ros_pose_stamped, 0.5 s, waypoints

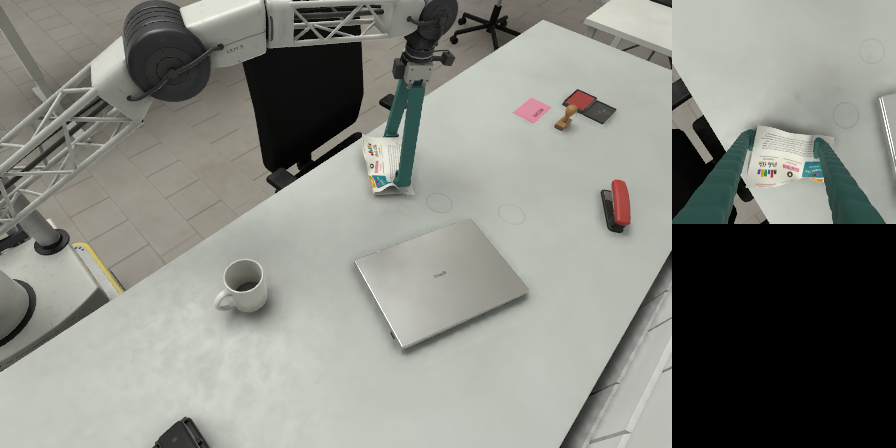R 494 1030 768, 0 -1 -100, 78 -63 1, 152. Camera 943 306 1535, -41 45 -79, 70 71 4
pose: {position: {x: 0.4945, y: 1.0297, z: 0.7684}, orientation: {x: 0.902, y: 0.432, z: 0.000, w: 0.004}}
gripper: {position: 0.1524}

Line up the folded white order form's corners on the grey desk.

pose: {position: {x: 0.4944, y: 1.0300, z: 0.7641}, orientation: {x: 0.902, y: 0.433, z: 0.004, w: 0.001}}
gripper: {position: 0.1474}
